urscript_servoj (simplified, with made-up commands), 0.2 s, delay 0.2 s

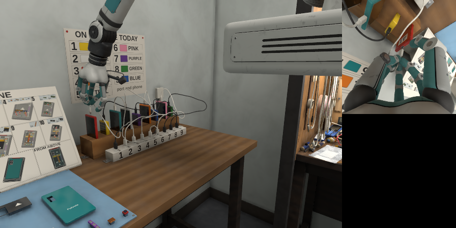R joints -12 51 85 1 22 -66, 748 142 208, 36 8 -93, 19 97 15, 0, tips 0 -6 144, 48 -16 147, 5 5 144, -6 10 146, -10 -1 146. Torso joints 851. Base. Camera -31 560 354, 65 -72 -23, -74 -67 -1
servoj([-0.2016, 0.8950, 1.4821, 0.0102, 0.3878, -1.1566])
rq_move(254)
set_thumb([0.000, -0.006, 0.144])
set_index([0.048, -0.016, 0.147])
set_middle([0.005, 0.005, 0.144])
set_ring([-0.006, 0.010, 0.146])
set_little([-0.010, -0.001, 0.146])
set_torso([0.851])
set_base([0.000, 0.000, 0.0000])

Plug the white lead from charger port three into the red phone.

servoj([-0.2006, 0.8939, 1.4853, 0.0162, 0.3829, -1.1689])
rq_move(255)
set_thumb([0.000, 0.009, 0.134])
set_middle([-0.003, -0.005, 0.135])
set_ring([0.002, -0.002, 0.138])
set_little([0.003, 0.001, 0.139])
set_base([0.000, 0.000, 0.0001])
